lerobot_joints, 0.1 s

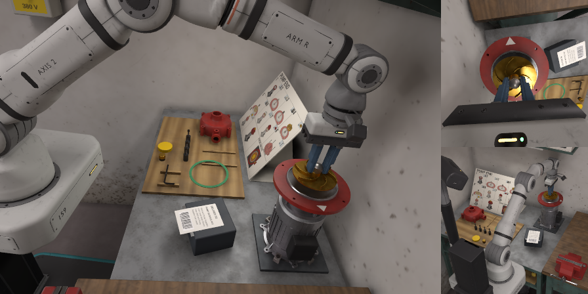R joints -4 45 63 0 73 90, 732 46 280, -1 0 -100, -100 -6 1, 22. Torso joints 476. Base. Camera 507 -429 637, 1 82 -58, 99 7 11
{"j1.pos": -3.8, "j2.pos": 45.3, "j3.pos": 62.5, "j4.pos": 0.3, "j5.pos": 72.5, "j6.pos": 90.2, "grip.pos": 20, "t1.pos": 475.7, "forward.pos": 0.0, "left.pos": 0.0, "turn_left.pos": 0.0}

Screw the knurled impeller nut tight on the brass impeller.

{"j1.pos": -3.7, "j2.pos": 45.4, "j3.pos": 62.1, "j4.pos": 0.4, "j5.pos": 72.6, "j6.pos": 118.0, "grip.pos": 0, "t1.pos": 475.8, "forward.pos": 0.0, "left.pos": 0.0, "turn_left.pos": 0.0}
